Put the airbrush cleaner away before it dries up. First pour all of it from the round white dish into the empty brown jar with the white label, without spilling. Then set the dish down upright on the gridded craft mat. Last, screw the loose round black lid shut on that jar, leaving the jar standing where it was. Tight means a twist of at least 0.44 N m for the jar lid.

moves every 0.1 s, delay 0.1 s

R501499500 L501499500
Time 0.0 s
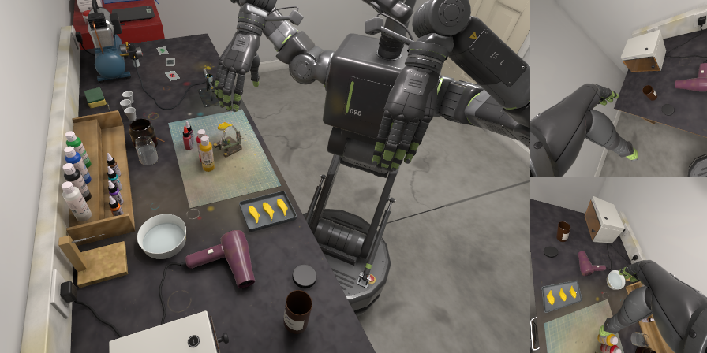C546 R492618439500600500455500411096t515488623i521606624m504606625r487607622l472604602e482584536 L561605380500600500545500589096t515512623i521394624m504394625r487393622l472396602e636597380

Rt500499499i500502499
Rt500492497i500509496m500505498r500503499
Rt499485492i500518490m500514492r500509495l499505497
Rt500480487i500521486m500517489r500516490l499511492
Rt500483487i500517488m500515488r500517488l498518484
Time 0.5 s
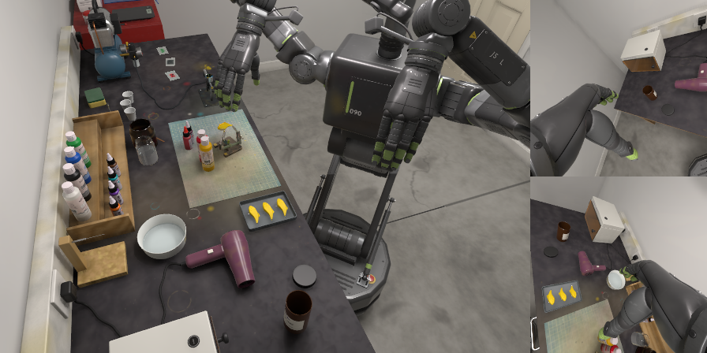C546 R492618439500600500455500411096t515478619i521615620m504615621r487612619l471607601e482584536 L561605380500600500545500589096t515512623i521394624m504394625r487393622l472396602e636597380

Ri500510490m500509492l499514487
Rt500494494i500505494m500508493r500507494
Rt500498497r500506495l499504495
Rl499503496
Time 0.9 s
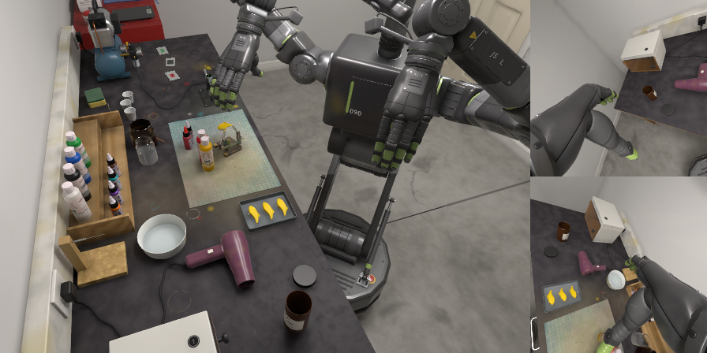C546 R492618439500600500455500411096t515464607i521629608m504629610r487627608l470622587e482584536 L561605380500600500545500589096t515512623i521394624m504394625r487393622l472396602e636597380

hold
R503500499500501498500
R505501499499502493500
R508503498498503489500e496506502
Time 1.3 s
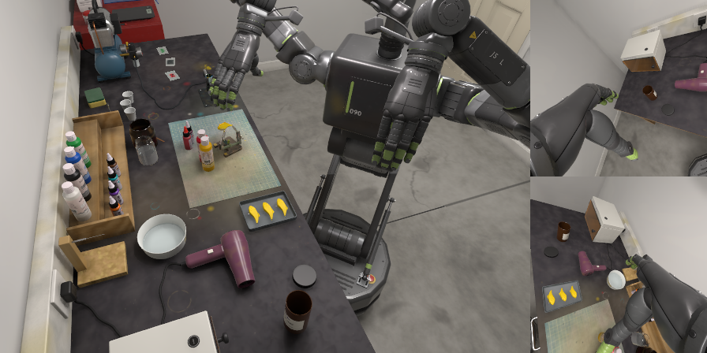C546 R493618439503600500454501411096t515464606i521630607m504631608r487631605l470624585e481584536 L561605380500600500545500589096t515512623i521394624m504394625r487393622l472396602e636597380

R510503498497504484500e496508504
R513503497497505480500e494510504
R516501496496506475500e492513504
R518499495496508470500e491515505
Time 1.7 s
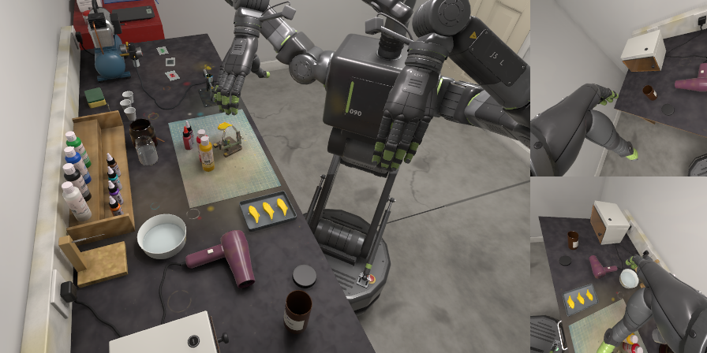C546 R498620438528596494450509414096t515464606i521630607m504631608r487631605l470624585e479588538 L561605380500600500545500589096t515512623i521394624m504394625r487393622l472396602e636597380

R518496495497510466500e491517505
R518492494497511462500e490520505
R517486492498512458500e489522504
R514480490499513453500e488524503
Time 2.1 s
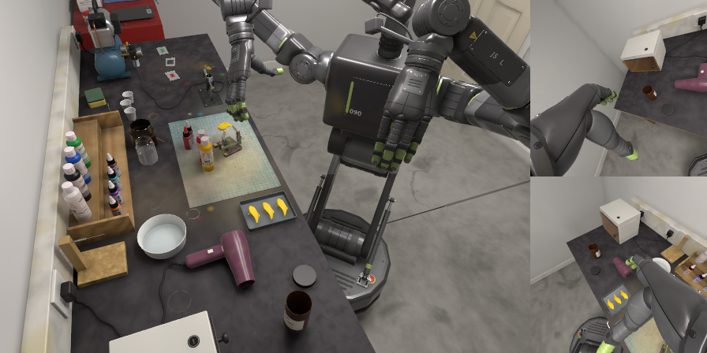C546 R507617435570569482448531420096t515464606i521630607m504631608r487631605l470624585e475596540 L561605380500600500545500589096t515512623i521394624m504394625r487393622l472396602e636597380

R508476489501514449500e488527503
R500472488503514446500e488529502
R492470487505514443500e488531501
R482469485508513440500e488532500
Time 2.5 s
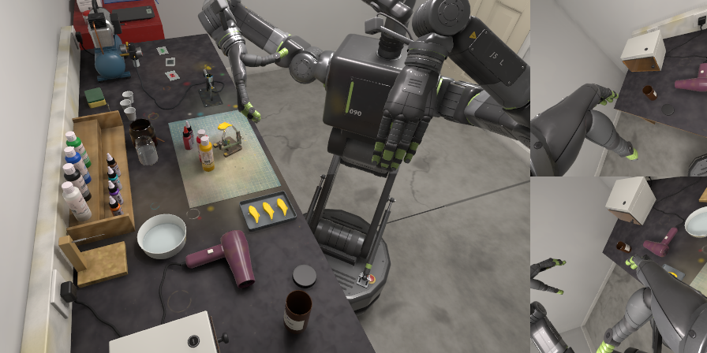C546 R509604430593504464471565430096t515464606i521630607m504631608r487631605l470624585e470608541 L561605380500600500545500589096t515512623i521394624m504394625r487393622l472396602e636597380

R470472484510512437500e489533498
R456478481511512434500e490535497
R440484477511513431500e490539495
R422493474511515429500e491539492
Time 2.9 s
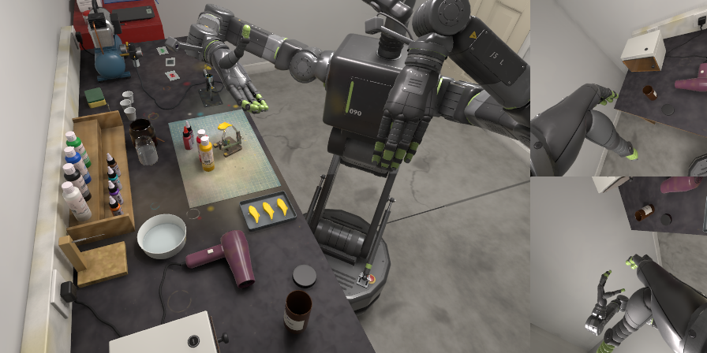C546 R492590422553435445529575440096t515464606i521630607m504631608r487631605l470624585e466623539 L561605380500600500545500589096t515512623i521394624m504394625r487393622l472396602e636597380

R407506472511518429500
R404521472512520433500
R411536474513519438500
R424548476513517442500
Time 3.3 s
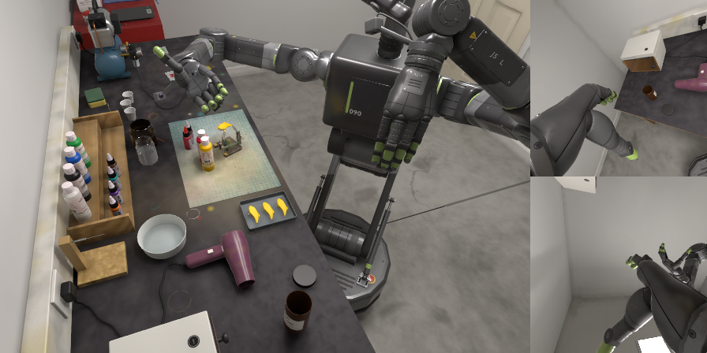C546 R450596411463436432569530434096t515464606i521630607m504631608r487631605l470624585e462637533 L561605380500600500545500589096t515512623i521394624m504394625r487393622l472396602e636597380

R437558476514515443500e494519477
R453565477515514445500e494516473
R471569478517511449500e494511470
R487567480518510452500e495508470
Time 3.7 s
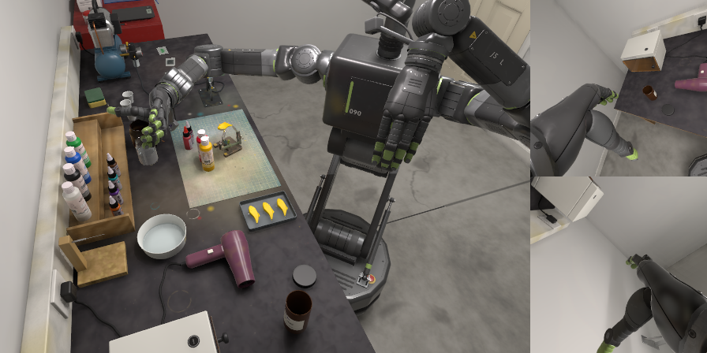C546 R423625401421501439561487422096t515464606i521630607m504631608r487631605l470624585e459644522 L561605380500600500545500589096t515512623i521394624m504394625r487393622l472396602e637597380

R502563482519508455500e496505470
R513555486519507459500e497501471
R520548490520506462500e497495470
R523538494519506466500e498493472
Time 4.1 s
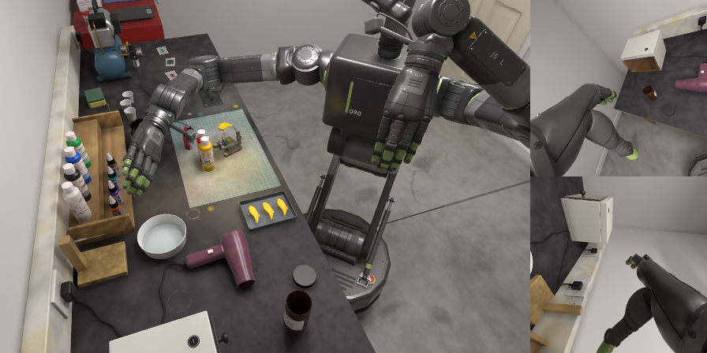C546 R425654394437564456538476411096t515464606i521630607m504631608r487631605l470624585e458644509 L561605379500600500545500589096t515512623i521394624m504394625r487393622l472396602e636597380

R521529498518506468500e499493473
R516521501517507471500e500492476
R510512503514506475500e500491479
R506505503510505480500e501494484
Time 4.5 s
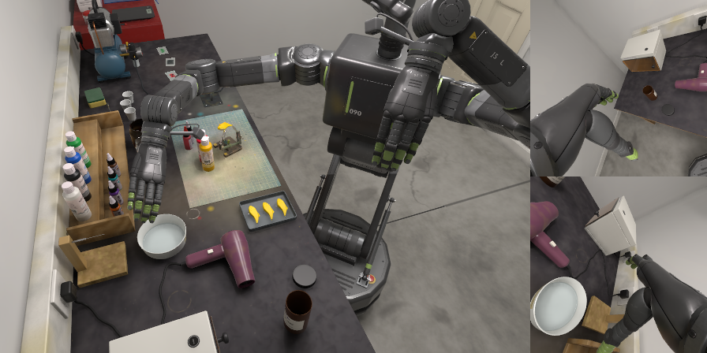C546 R434667394471594481520486403096t515464606i521630607m504631608r487631605l470624585e457641499 L561605379500600500545500589096t515512623i521394624m504394625r487393622l472396602e636597380

R504501503507504483500e501495487
R504498503505503487500e500494489
R504497502504502490500e501496493
R504497502503502492500e500496492 L502499500
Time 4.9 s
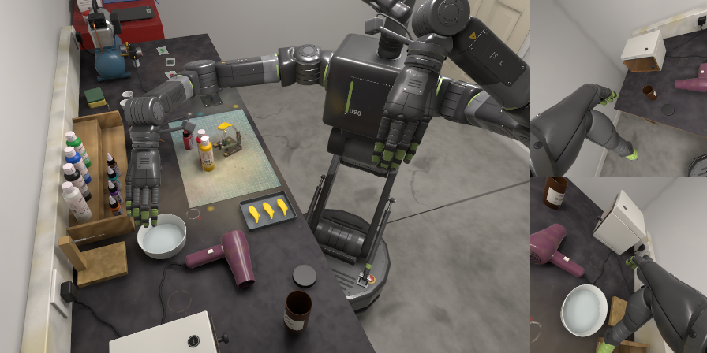C546 R436668396493599491513492401096t515464606i521630607m504631608r487631605l470624585e457639495 L561605379500600500545500589096t515512623i521394624m504394625r487393622l472396602e636597380

R503497501502502494500
R502498501
hold
R501498500500500500500
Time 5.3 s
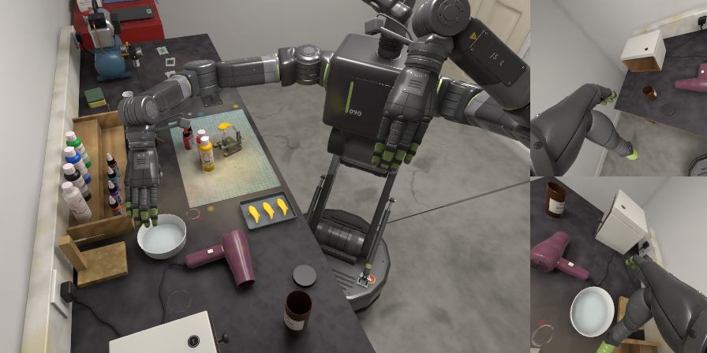C546 R437668396501600494510494401096t515464606i521630607m504631608r487631605l470624585e458638494 L561605379500600500545500589096t515512623i521394624m504394625r487393622l472396602e636597380

hold
hold
R502498501
hold
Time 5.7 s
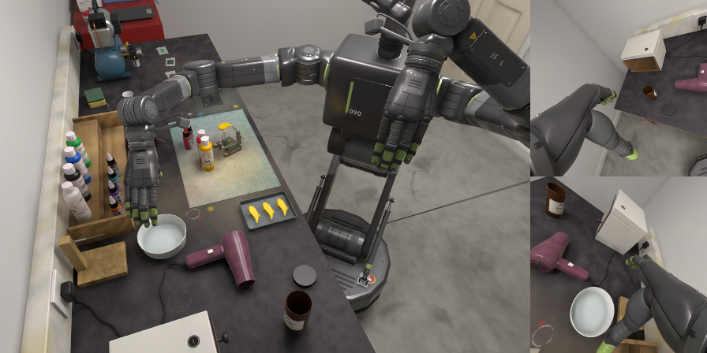C546 R437668396501600494510494401096t515464606i521630607m504631608r487631605l470624585e458638493 L561605379500600500545500589096t515512623i521394624m504394625r487393622l472396602e636597380

R501501501 L504501499
R501505501 L507504496e509500500
R501513500 L513510490e520501500
R502522500 L520515483e532503501
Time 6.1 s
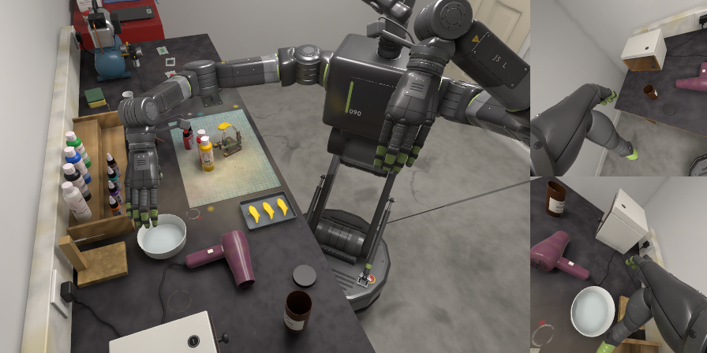C546 R437671396501600494510494401096t515464606i521630607m504631608r487631605l470624585e458639494 L563608377500600500545500589096t515512623i521394624m504394625r487393622l472396602e641598380

R502532501 L527521476e541503504
R502537501 L531526472e544509504
R501537501 L533528470e540519501
R501534501 L534529469e537526500
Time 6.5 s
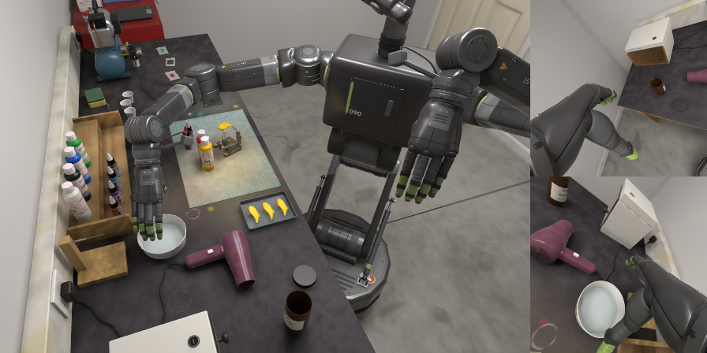C546 R437686396501600494510494401096t515464606i521630607m504631608r487631605l470624585e458645495 L575618365500600500545500589096t515512623i521394624m504394625r487393622l472396602e658602380

R501524500 L534529469e534526502
R502515500 L534529469
R501507500 L532526472
L528523476
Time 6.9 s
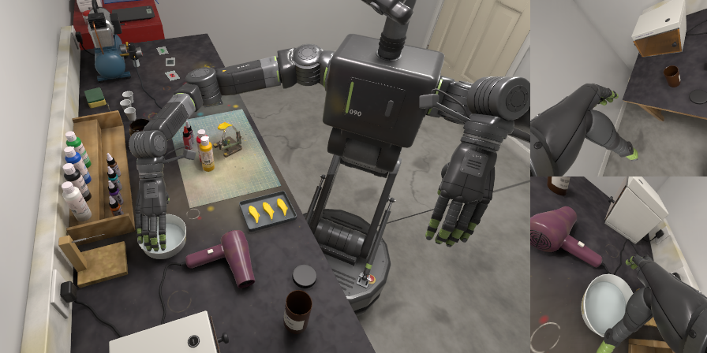C546 R437694396501600494510494401096t515464606i521630607m504631608r487631605l470624585e458648495 L588631352500600500545500589096t515512623i521394624m504394625r487393622l472396602e672613382

R501499501 L521517482
L514511488
L507505494
hold
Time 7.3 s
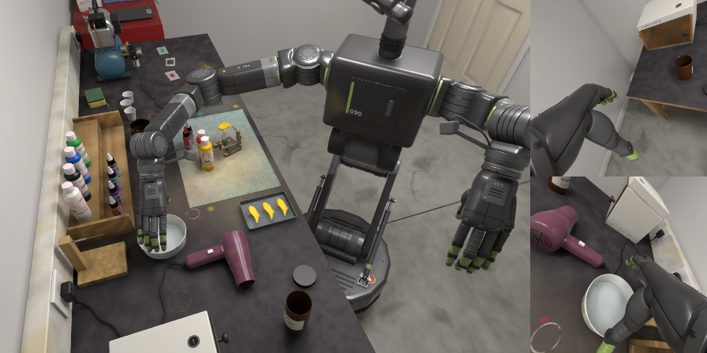C546 R437694396501600494510494401096t515464606i521630607m504631608r487631605l470624585e458648496 L594637346500600500545500589096t515512623i521394624m504394625r487393622l472396602e677618383

hold
hold
L501499501
hold
R502497501 L502498501
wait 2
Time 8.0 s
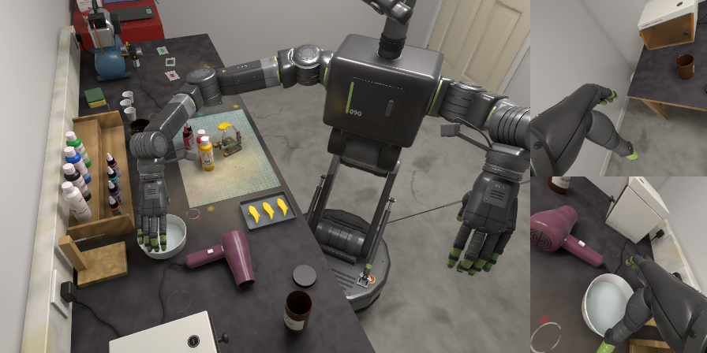C546 R437694396501600494510494401096t515464606i521630607m504631608r487631605l470624585e458648496 L594636346500600500545500589096t515512623i521394624m504394625r487393622l472396602e677618383

hold
R500502500 L501499501
R500506500
R500512499
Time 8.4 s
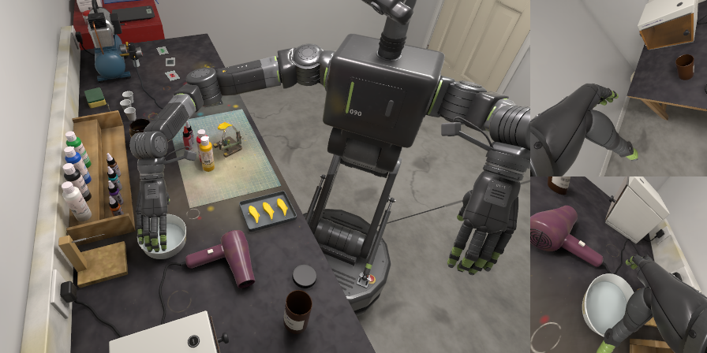C546 R437695396501600494510494401096t515464606i521630607m504631608r487631605l470624585e458648496 L594636346500600500545500589096t515512623i521394624m504394625r487393622l472396602e677618383

R499515499
R499516500
R500514501
R501511500
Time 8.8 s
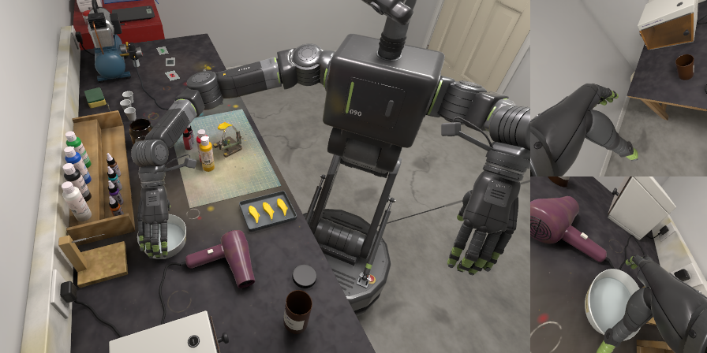C546 R437701396501600494510494401096t515464606i521630607m504631608r487631605l470624585e459650495 L594636346500600500545500589096t515512623i521394624m504394625r487393622l472396602e677618383

R501507500
R501504501
hold
hold
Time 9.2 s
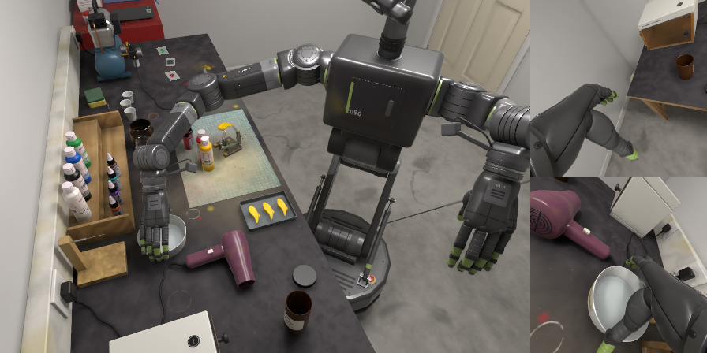C546 R437704396501600494510494401096t515464606i521630607m504631608r487631605l470624585e459652494 L594636346500600500545500589096t515512623i521394624m504394625r487393622l472396602e677618383

Rt500505505i500494505m500494505r500493505l502494506
Rt500511509i500488509m500489509r500488510l502489511
Rt500512510i500488510m500488510r500487510l502488511
Rt500511508i500488509m500488509r500488509l500489509
Rt500501502i500493505m500488508r500487508l500490507
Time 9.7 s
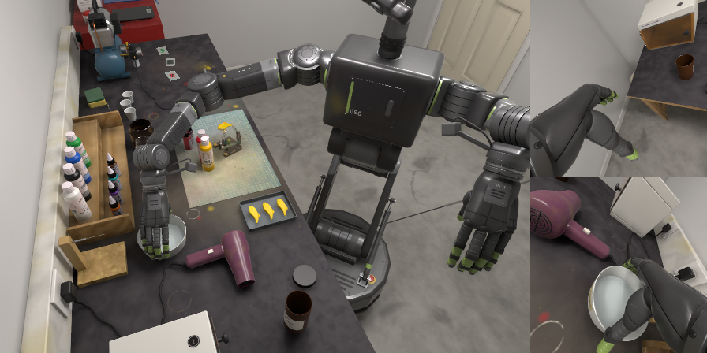C546 R437704396501600494510494401096t515469612i521620616m504620617r487620614l472610598e459652494 L594636346500600500545500589096t515512623i521394624m504394625r487393622l472396602e677618383

Rt500498498i500497501m500498501r500498501l500498501
Rt500506502i500495502m500500498r501496501l500504497
Rt500516507i499492502m500500497r501497501
Rt500521509i499488504m500497499r501496501
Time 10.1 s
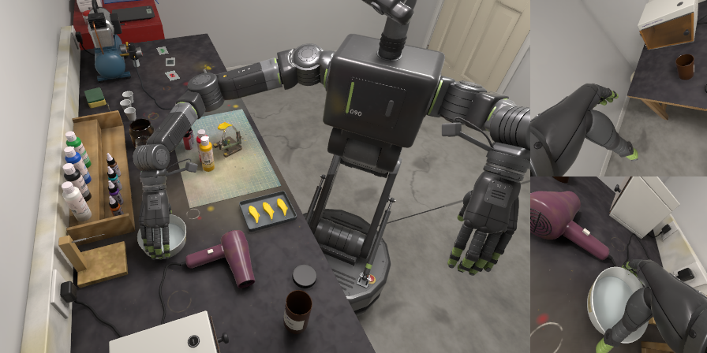C546 R437704396501600494510494401096t516471613i521617618m504616619r487617616l473605602e459652494 L594636346500600500545500589096t515512623i521394624m504394625r487393622l472396602e677618383

Rt498516507i499487505m500494501r501494502
Rt498517506i499481507m501488504r501492503l499499501
Rt497515505r501493503
Ri499481507
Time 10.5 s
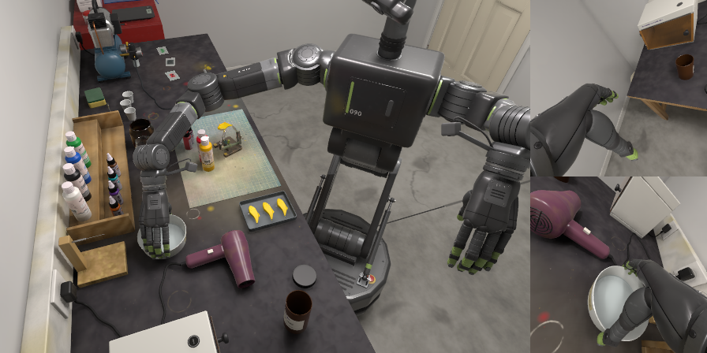C546 R437704396501600494510494401096t516478617i522617618m504616619r487617616l472606601e459652494 L594636346500600500545500589096t515512623i521394624m504394625r487393622l472396602e677618383

hold
hold
hold
Rt496514505r501493503
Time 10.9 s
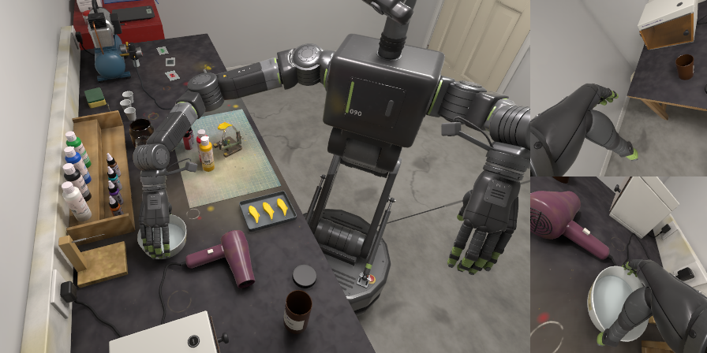C546 R437704396501600493510493401096t516478617i522616618m504616620r487617616l472606601e459652494 L594636346500600500545500589096t515512623i521394624m504394625r487393622l472396602e677618383

hold
hold
hold
R501497501
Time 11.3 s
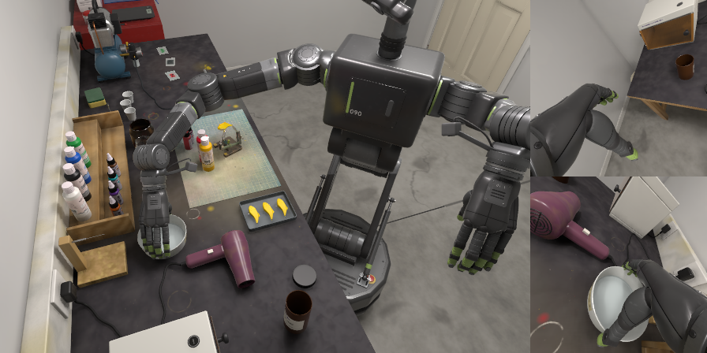C546 R437704396501600493510493401096t515477617i522616618m504616620r487617616l472606601e459652494 L594636346500600500545500589096t515512623i521394624m504394625r487393622l472396602e677618383

R501492501
R500483500t496514504r502492503
R500474500
R501463501e497485501
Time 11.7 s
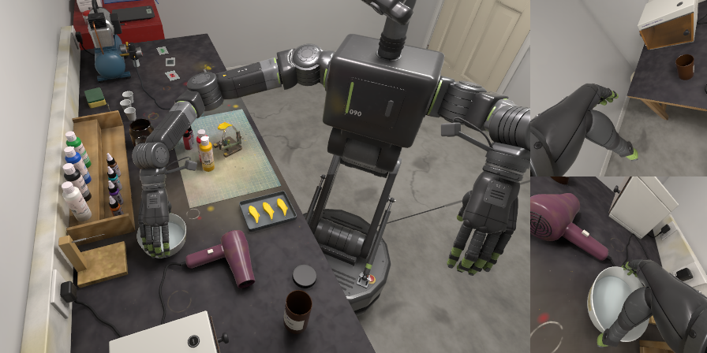C546 R437700396501600494510494401096t516477617i522616619m504615620r487617617l472606601e459650495 L594636346500600500545500589096t515512623i521394624m504394625r487393622l472396602e677618383

R502456501e497482500
R506451498e497481496
R514451493
R527460486500501500500t495512504i498481506r501491503
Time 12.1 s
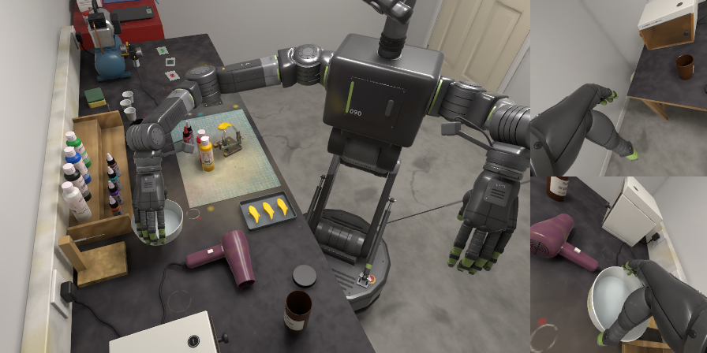C546 R438682395501600494510494401096t516478617i522616618m504616620r488617617l472606601e458642494 L594636346500600500545500589096t515512623i521394624m504394625r487393622l472396602e677618383

R538471480500502500500
R546484476500503500500
R549493475500503500500
R550497474500502500500e505496477
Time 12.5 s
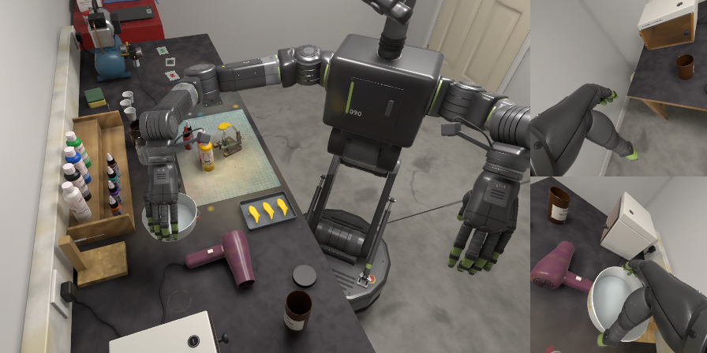C546 R454672386501600494507494400096t515477617i522616619m504615620r487617617l472606601e459641487 L594636346500600500545500589096t515512623i521394624m504394625r487393622l472396602e677618383

R548498475500502500500t495512504m502489503r502492503
R549498475500503500500
R549499475500503500500
R549499474499502500500
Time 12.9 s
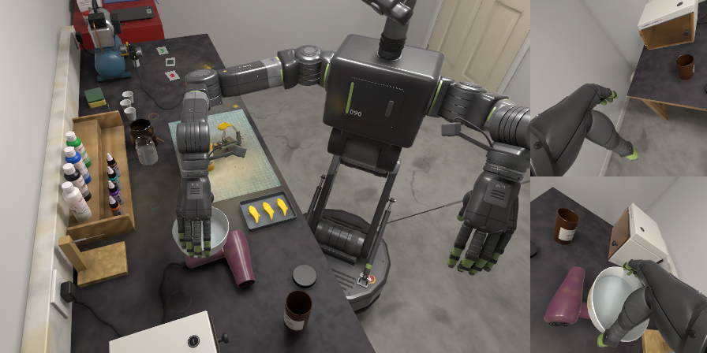C546 R474672374501600494503494400096t515477617i522616619m504615621r488617617l472606601e462640475 L594636346500600500545500589096t515512623i521394624m504394625r487393622l472396602e677618383

R548499475499502501500t495511503i497481506m501490502r501491503
R545498477500503501500
R541498479e517497471
R532498484499502500500e515497476
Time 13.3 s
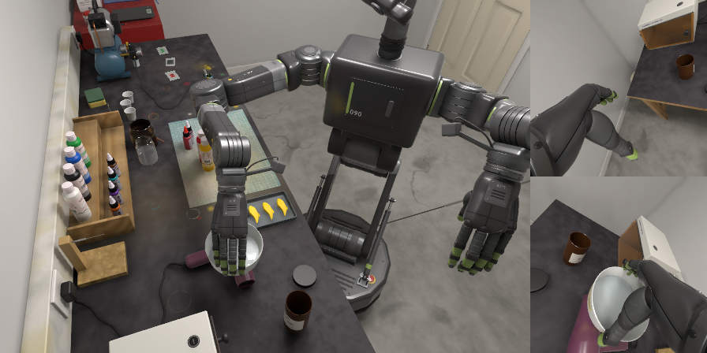C546 R494672363500600494499494400096t515478617i522616619m504615620r487617617l472606601e469639462 L594636346500600500545500589096t515512623i521394624m504394625r487393622l472396602e677617383

R526498488e512497482
R517499492
R510499495500500500500
R504498499
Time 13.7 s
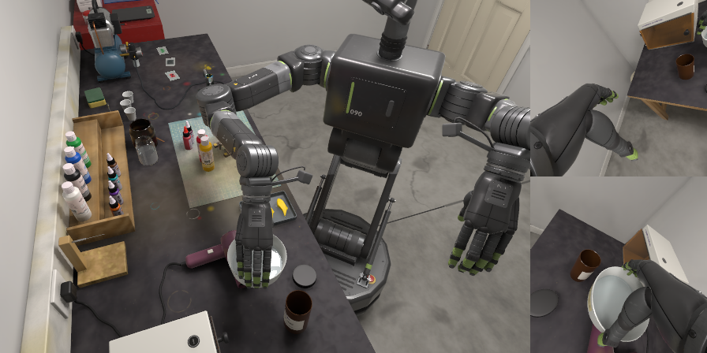C546 R503672358500600494498494400096t515478617i522616619m504615620r487617617l472606601e472639457 L595636346500600500545500589096t515512623i521394624m504394625r487393622l472396602e678617383

hold
hold
hold
hold
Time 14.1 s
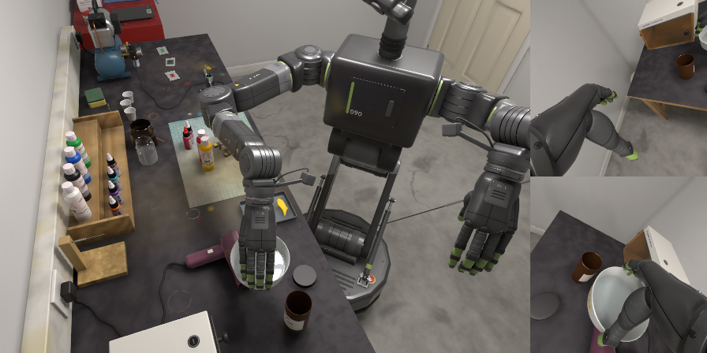C546 R504672357500600494498494400096t515478617i522616619m504615620r487617617l472606601e473639456 L595636346500600500545500589096t515512623i521394624m504394625r487393622l472396602e678617383

Ri498480506m502489502r502490503
R499499502
hold
hold
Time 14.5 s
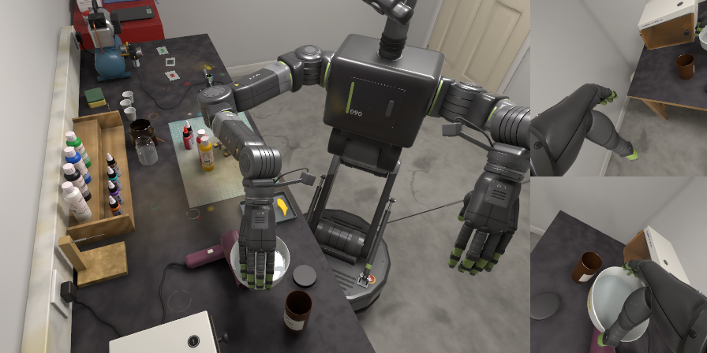C546 R504673357500600494498494400096t515478617i522616619m504615620r488616616l472606601e473639456 L595636346500600500545500589096t515512623i521394624m504394625r487393622l472396602e678617383

hold
R503498500500501500500
R507498497
R513499494t496510503
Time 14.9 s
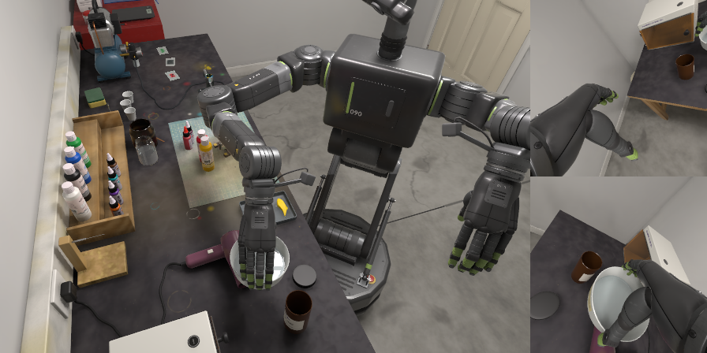C546 R505673357500600494497494400096t515478617i522616619m504615620r488616616l472606601e473639455 L595636346500600500545500589096t515512623i521394624m504394625r487393622l472396602e678617383

R519499491500501500500
R527499487500502500500
R533499484
R537499481499502501500
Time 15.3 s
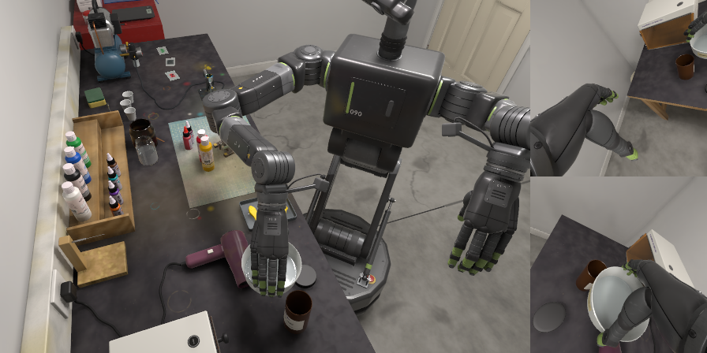C546 R514673352500600494495495400096t516477617i522616619m504615620r488616617l472606601e480639447 L594636346500600500545500589096t515512623i521394624m504394625r487393622l472396602e678617383

R539499480499503500500e530495473
R540499480e533493473
R537499482500502500500i497479506
R531498485499502498500
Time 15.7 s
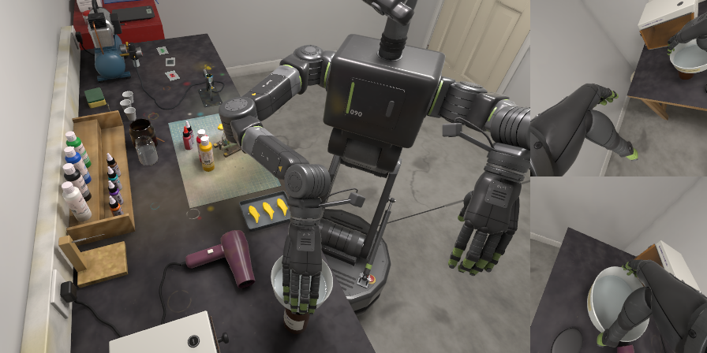C546 R531673342500600494492494400096t516477617i522616619m504615620r488616617l472606601e493637436 L595636346500600500545500589096t515512623i521394624m504394625r487393622l472396602e678617383

R524498488499501496500
R515497492499501492500
R508495496499501490500
R502495500499500489500
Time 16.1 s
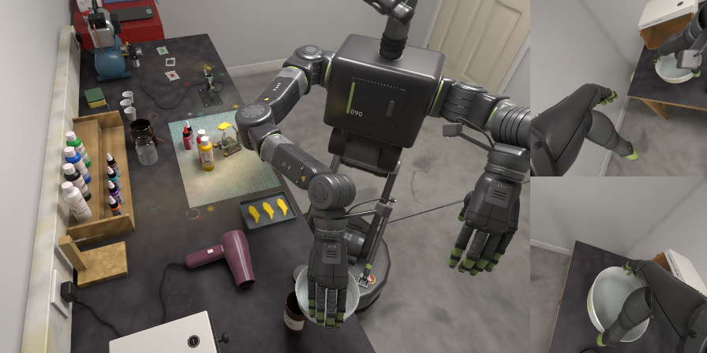C546 R540673337508599494489495401096t516477617i522615619m504615620r488616617l472606601e499638433 L595636346500600500545500589096t515512623i521394624m504394625r487393622l472396602e677617383

R499496501499500490500r502489504
R498496502499500490500
R498495502499500490500
R498496502500500491500
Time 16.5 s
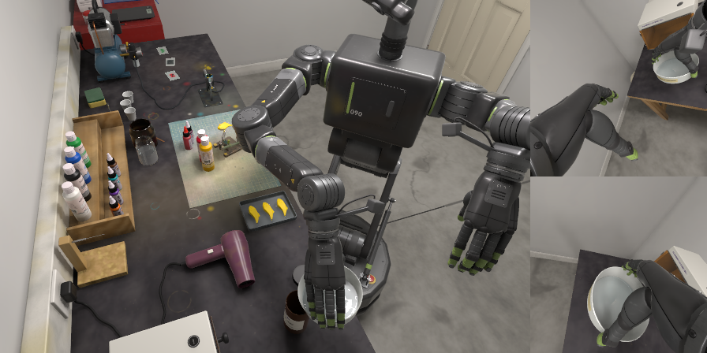C546 R541672336523597492489495401096t516477617i522615619m504615620r488616617l472606601e496641434 L595636346500600500545500589096t515512623i521394624m504394625r487393622l472396602e677617383

R498496501500500492500
R498495501499500492500
R497495502499500492500
R497496502500500492500
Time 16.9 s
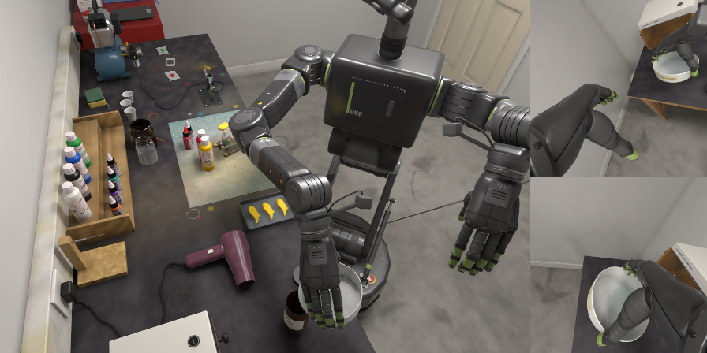C546 R540670336534594492488495401096t516477617i522615619m504615620r488616617l472606601e494644436 L595636346500600500545500589096t515512623i521394624m504394625r487393622l472396602e677617383

R497496502500500492500
R497496502499500493500t494510503i498478507m502489503r503488504
R498497502499500494500
hold
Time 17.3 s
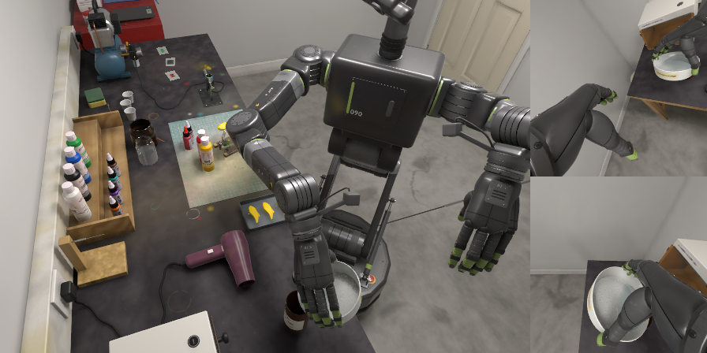C546 R540670337543590491488496401096t516477617i522615619m504615621r488616617l472606601e493646437 L595636346500600500545500589096t515512623i521394624m504394625r487393622l472396602e677617383

hold
R499497501
hold
hold
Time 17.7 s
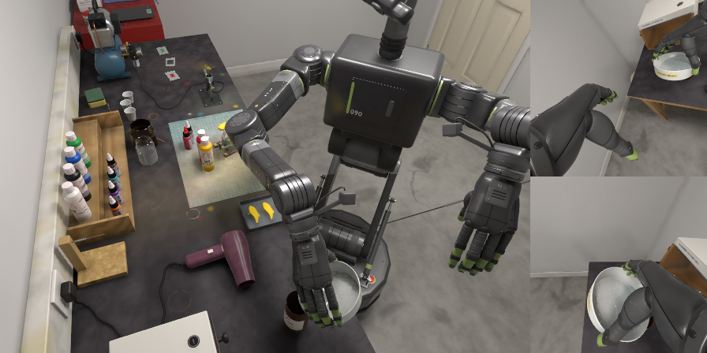C546 R540669337546588491488496401096t516477617i522615619m504615621r488616617l472606601e493646437 L595636346500600500545500589096t515512623i521394624m504394625r487393622l472396602e678617383

hold
hold
hold
hold
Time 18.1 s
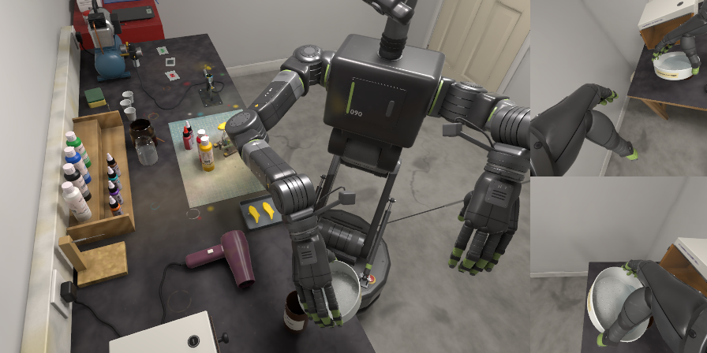C546 R540669337546588491488496401096t516477617i522615619m504615621r488616617l472606601e493646437 L595636346500600500545500589096t515512623i521394624m504394625r487393622l472396602e677617383

hold
hold
hold
hold
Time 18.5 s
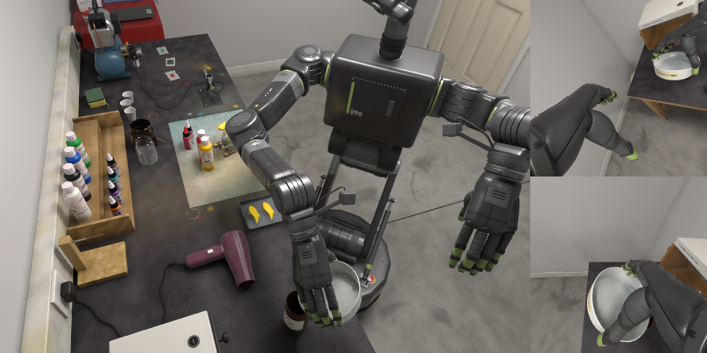C546 R540669337546588491488496401096t516477617i522615619m504615621r488616617l472606601e493646437 L595636346500600500545500589096t515512623i521394624m504394625r487393622l472396602e677617383

hold
hold
hold
hold
